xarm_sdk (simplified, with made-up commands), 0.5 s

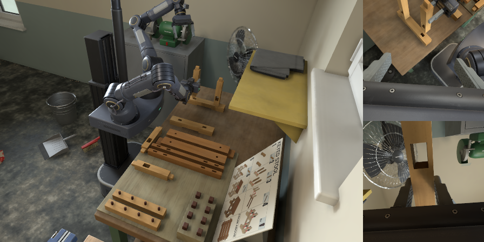R 344 219 181, 0 100 -8, -100 0 1, 34. L 193 386 377, 43 -44 -79, -71 -71 0, 110. Base. Camera 733 -1076 928, -26 74 -62, 92 38 5
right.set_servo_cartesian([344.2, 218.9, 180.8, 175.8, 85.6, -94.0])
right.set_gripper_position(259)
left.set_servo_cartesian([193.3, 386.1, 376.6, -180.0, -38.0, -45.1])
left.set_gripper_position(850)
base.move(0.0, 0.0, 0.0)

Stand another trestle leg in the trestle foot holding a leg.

right.set_servo_cartesian([344.7, 230.4, 156.4, 85.3, 89.7, -184.4])
right.set_gripper_position(0)
left.set_servo_cartesian([193.1, 385.9, 376.6, -179.9, -38.0, -45.1])
base.move(0.0, 0.2, 0.0)
